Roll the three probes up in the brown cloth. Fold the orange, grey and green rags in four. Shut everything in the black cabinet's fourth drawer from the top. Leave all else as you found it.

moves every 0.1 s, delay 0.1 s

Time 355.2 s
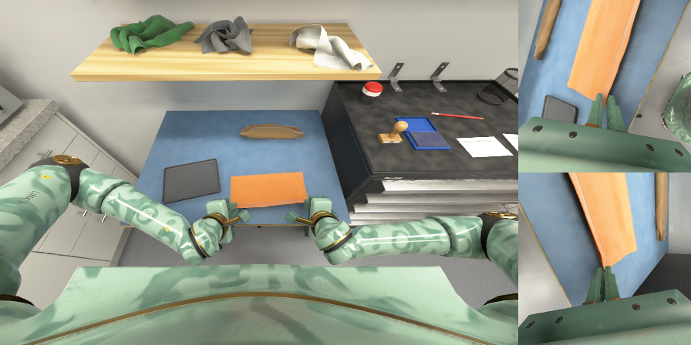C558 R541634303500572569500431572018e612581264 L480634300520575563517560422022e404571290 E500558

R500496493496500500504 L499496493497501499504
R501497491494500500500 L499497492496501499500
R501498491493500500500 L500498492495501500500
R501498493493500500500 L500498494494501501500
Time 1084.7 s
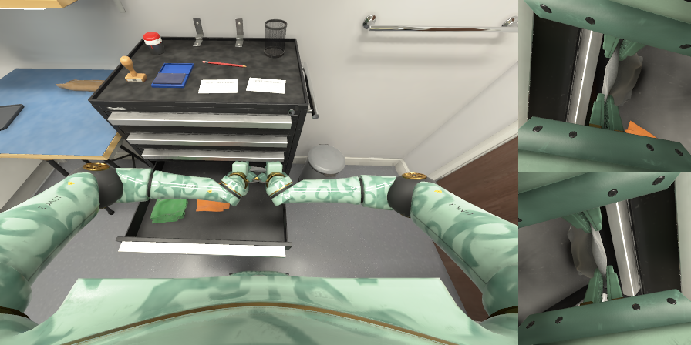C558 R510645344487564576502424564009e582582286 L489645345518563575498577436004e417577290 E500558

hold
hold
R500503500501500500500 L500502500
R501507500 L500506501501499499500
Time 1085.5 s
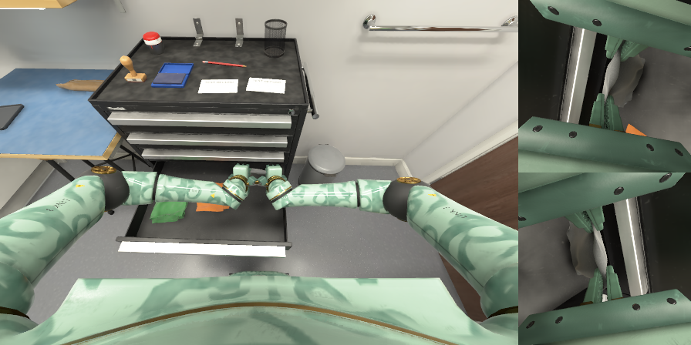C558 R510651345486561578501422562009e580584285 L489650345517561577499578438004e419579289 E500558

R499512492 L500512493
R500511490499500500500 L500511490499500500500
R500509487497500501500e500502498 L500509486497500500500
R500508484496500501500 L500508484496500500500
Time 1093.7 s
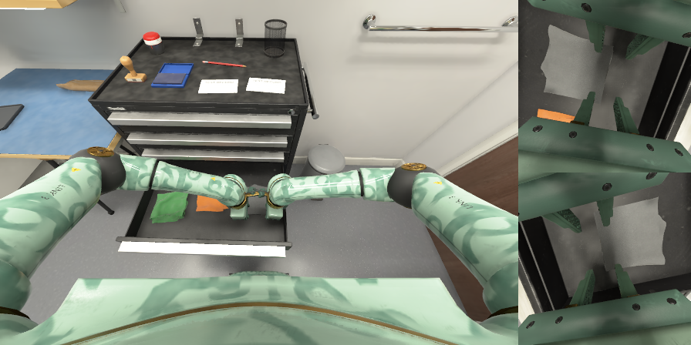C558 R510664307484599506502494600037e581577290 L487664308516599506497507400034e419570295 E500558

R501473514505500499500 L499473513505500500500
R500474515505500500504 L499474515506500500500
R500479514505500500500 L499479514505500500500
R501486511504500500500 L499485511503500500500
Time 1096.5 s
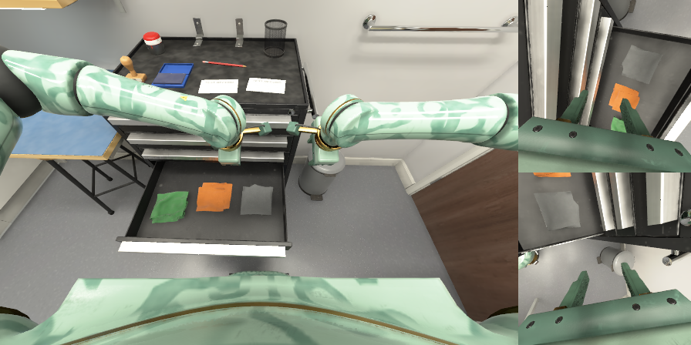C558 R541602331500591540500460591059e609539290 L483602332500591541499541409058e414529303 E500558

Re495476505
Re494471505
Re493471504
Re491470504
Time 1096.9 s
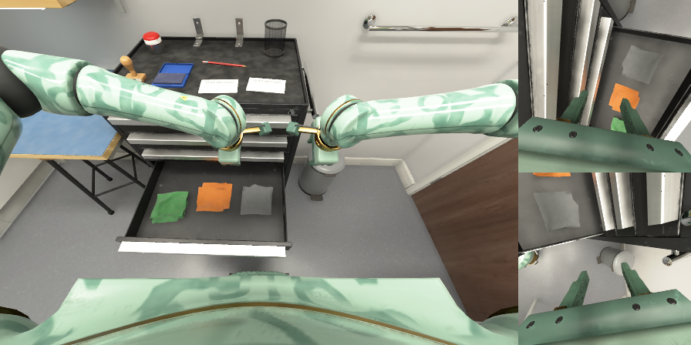C558 R541602331500591541500459591059e607531291 L483602332500591541499541409058e414529303 E500558

Re492478503
hold
hold
hold
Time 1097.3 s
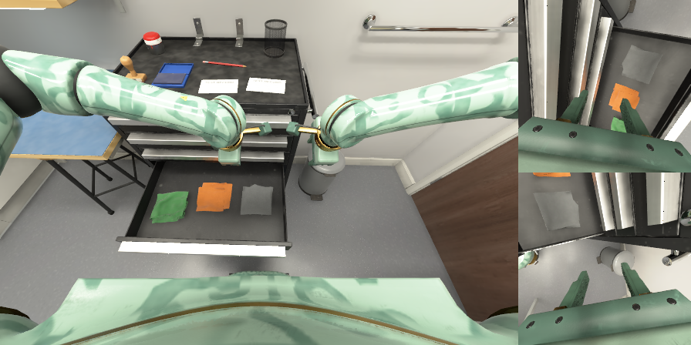C558 R541602331500591541500459591059e605523293 L483602332500591541499541409058e415529303 E500558

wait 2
B500503500
B500508500
B500513500
B500518500
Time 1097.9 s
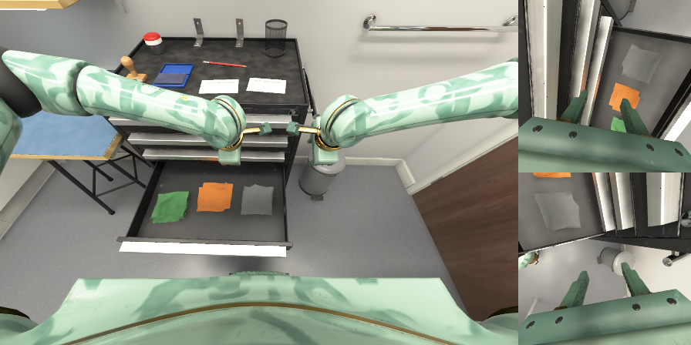C558 R540602331500591540500460591059e604523293 L482602332500591541499541409058e414529303 E500558

B500523501
B500528501
B500532501
B500537500
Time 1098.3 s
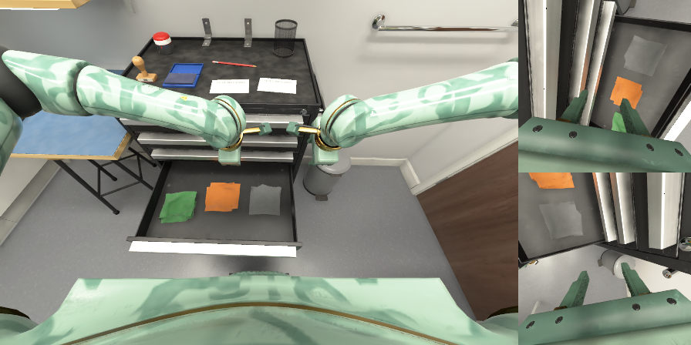C558 R541602331500591540500460591059e604523293 L482602332500591541499541409058e414529303 E500558

B499541500
B499546501
R500499499 B500549501
B500553501
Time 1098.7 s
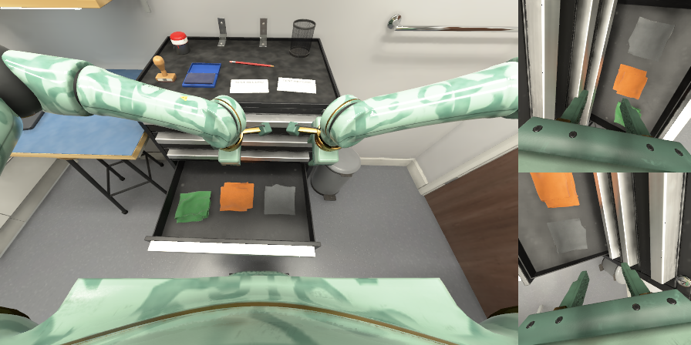C558 R540602331500591540500460591059e604523293 L482602332500591541499541409058e414529303 E500558

B500556501
B500559501
B499561501
B499564501
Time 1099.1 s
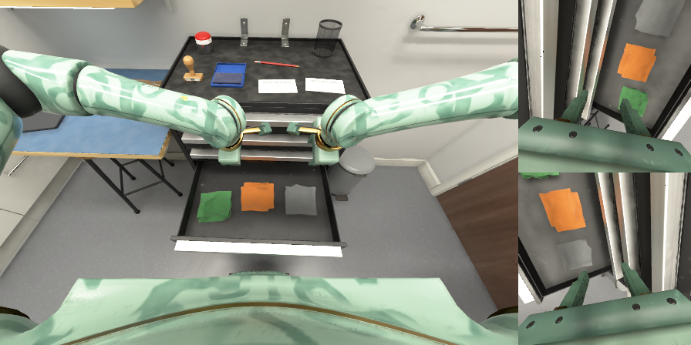C558 R541602331500591540500460591059e605523293 L483602332500591541499541409058e414529303 E500558

B500565502
B500568502
B499568501
B499569501
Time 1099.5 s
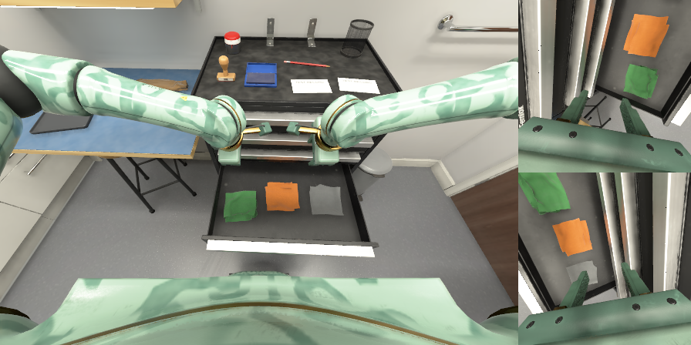C558 R541602331500591540500460591059e605523292 L483602332500591541499541409058e414529303 E500558

B500570501
B500570501
L499500500 B499569502
B499570501
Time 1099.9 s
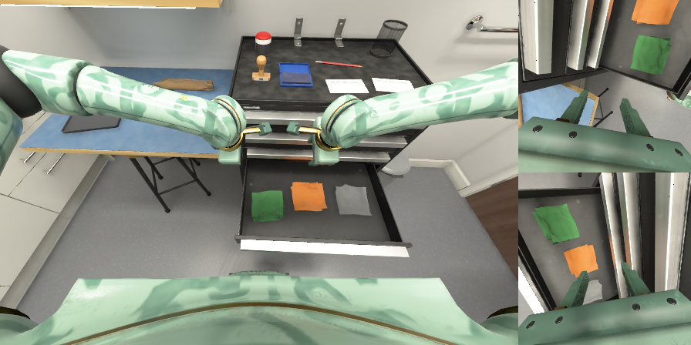C558 R541602331500591540500460591059e605523292 L483602332500591541499541409058e415529303 E500558

B500568501
B500566501
B500565501
B499562501
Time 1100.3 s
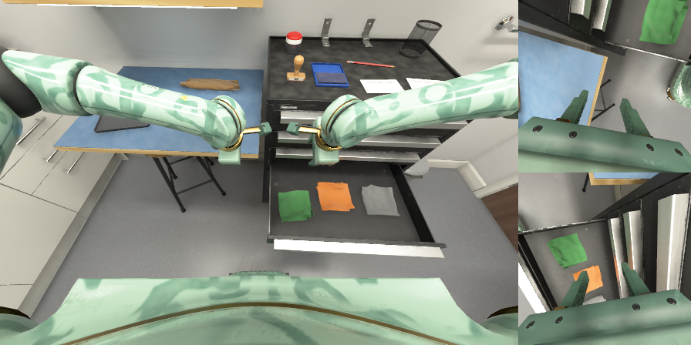C558 R541602331500591540500460591059e605523292 L483602332500591541499541409058e414529303 E500558

B499560502
B500556502
B500553501
B500550500
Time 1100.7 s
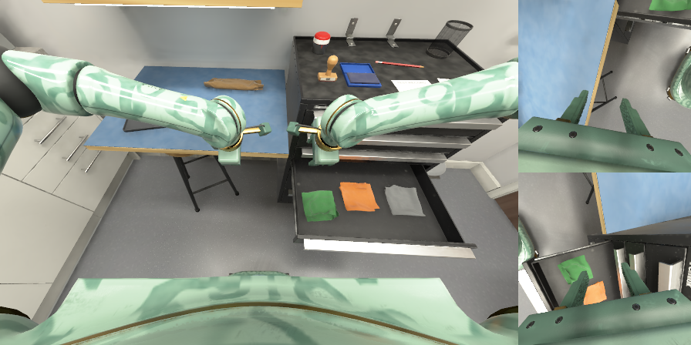C558 R541602331500591541500459591059e605523293 L483602332500591541499541409058e415529303 E500558

B500548501
B499543501
B499538501
B500534501
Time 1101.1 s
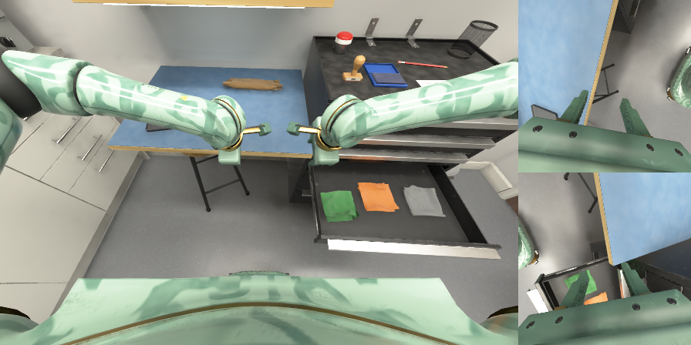C558 R541602331500591540500460591059e605523292 L483602332500591541499541409058e415529303 E500558

B500530500
B500525500
B500520500
B500515501
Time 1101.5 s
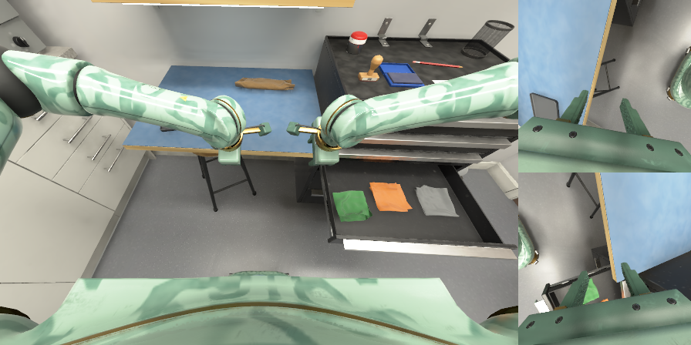C558 R541602331500591540500460591059e605523292 L483602332500591541499541409058e415529303 E500558

B500510500
B500505500
hold
B502500500
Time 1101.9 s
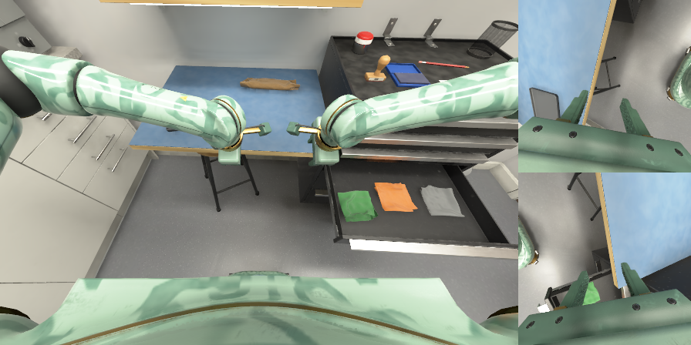C558 R541602331500591540500460591059e605523292 L483602332500591541499541409058e415529303 E500558

B505500500
B507501500
B509501500
B511501500
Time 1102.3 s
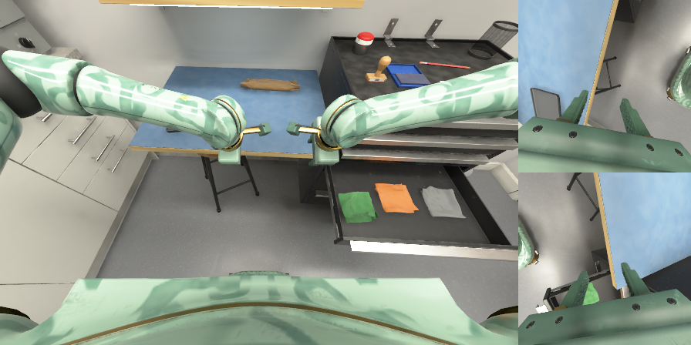C558 R541602331500591540500460591059e605523292 L482602332500591541499541409058e414529303 E500558

B513501500
B515501500
B517501500
B519502500
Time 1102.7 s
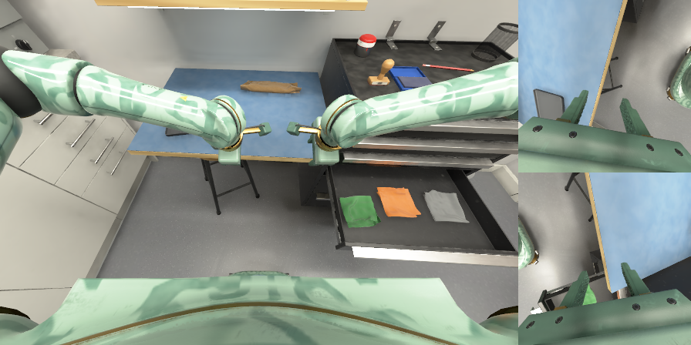C558 R541602331500591540500460591059e605523293 L483602332500591541499541409058e414529303 E500558

B521502500
B522502500
B522502500
B524502500
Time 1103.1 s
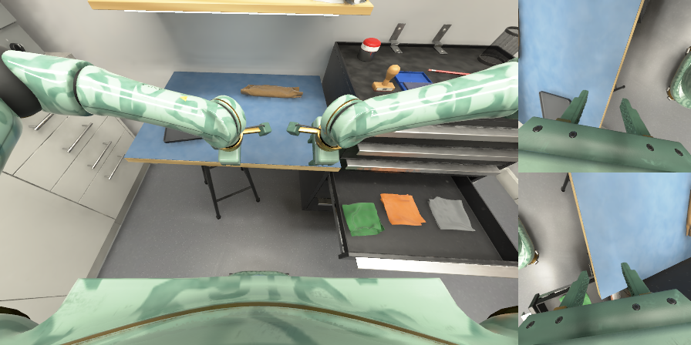C558 R541602331500591540500460591059e605523292 L483602332500591541499541409058e414529303 E500558

B525503500
B525503500
B526502500
B526502500
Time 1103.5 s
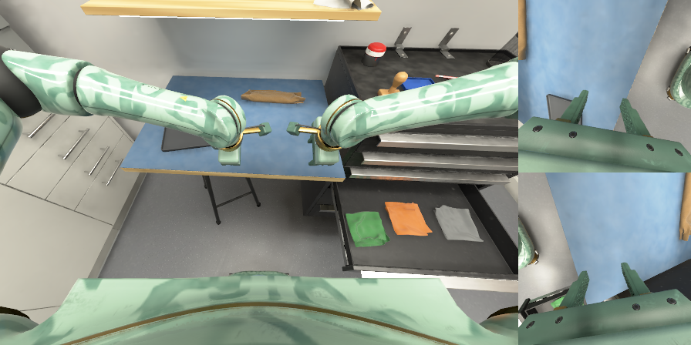C558 R541602331500591540500460591059e605523292 L483602332500591541499541409058e414529303 E500558

B527503499
B527503500
B526502500
B525502500
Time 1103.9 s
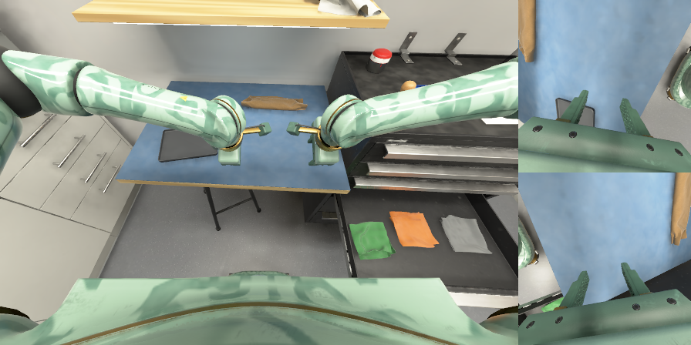C558 R541602331500591540500460591059e605523293 L483602332500591541499541409058e414529303 E500558

B525503500
B524503500
B523502500
B522502500
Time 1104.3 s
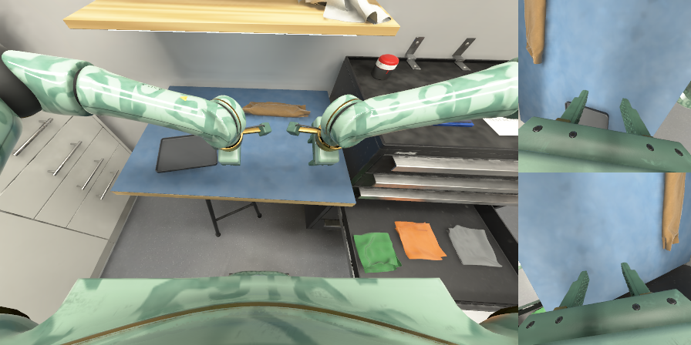C558 R541602331500591540500460591059e605523292 L483602332500591541499541409058e414529303 E500558

B521502500
B519502500
B517501500
B516501500
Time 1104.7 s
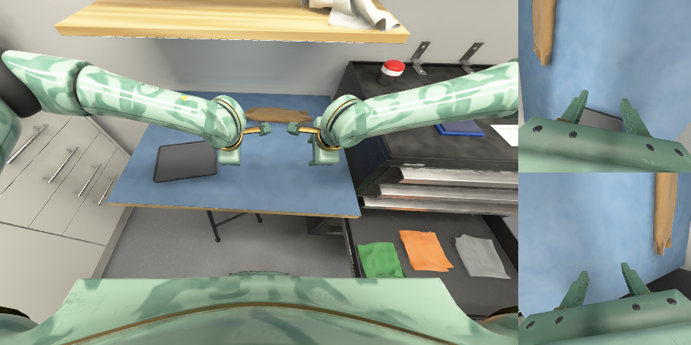C558 R541602331500591540500460591059e605523292 L483602332500591541499541409058e414529303 E500558

B514501500
B512501500
B510501500
B508501500
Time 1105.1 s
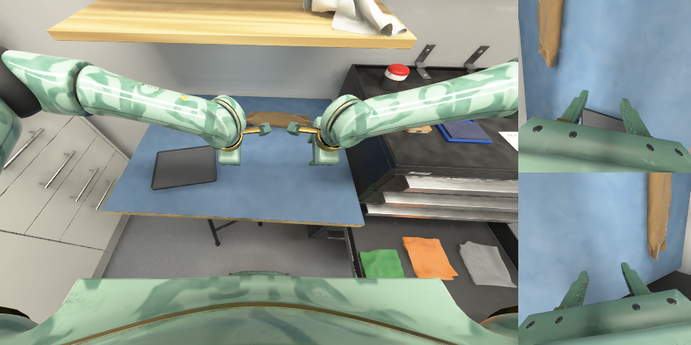C558 R541602331500592540500460592059e605523292 L483602332500591541499541409058e414529303 E500558

B505501500
hold
hold
hold
